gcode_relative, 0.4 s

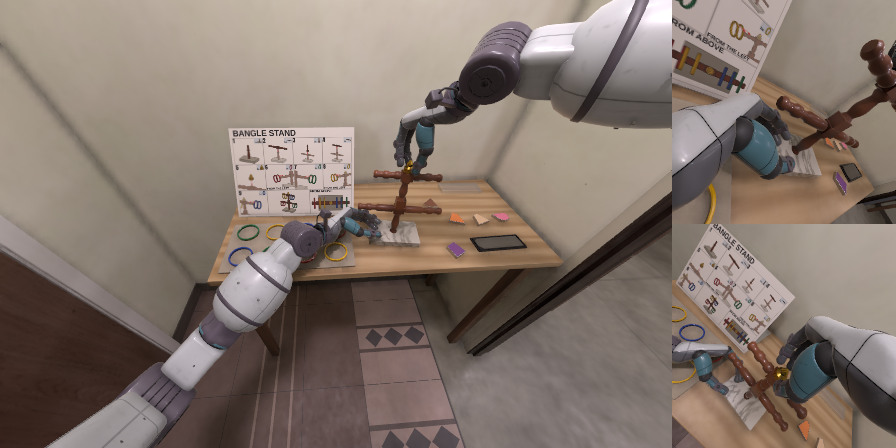R 761 -148 267, 0 -2 -100, 92 39 -1, 29, tips 22 33 153, 34 83 155, 9 82 155. L 739 -81 48, 1 -94 -34, -99 -5 12, 30, tips 22 -33 153, 34 -83 155, 9 -83 155. Base. Camera 228 6 555, 72 5 -69, 7 -100 0

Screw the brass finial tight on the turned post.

T1 G91 G1 X0.3 Y-0.3 Z-0.2 A-0.1 B0.0 C29.2 S25.6
T1 M100 (thumb) -0.3 2.6 0.0
T1 M100 (index) 0.0 -2.9 0.0
T1 M100 (middle) 0.0 -2.4 0.0
T2 G91 G1 X0.0 Y0.0 Z0.0 A0.0 B0.0 C0.0 S31.3
